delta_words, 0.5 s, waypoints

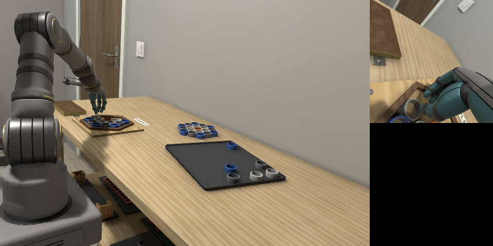R -312 325 1162, 2 100 6, 29 -6 96, 10, tips 12 28 104, 18 51 105, 3 51 105. Base. Camera 374, 3 28 96, 100 -10 0

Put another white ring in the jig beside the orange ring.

R right 182 up 14 near 89 tipnear 1 cw 14 tipleft 1 open 1t500500500i500500500m500500500 B500500500
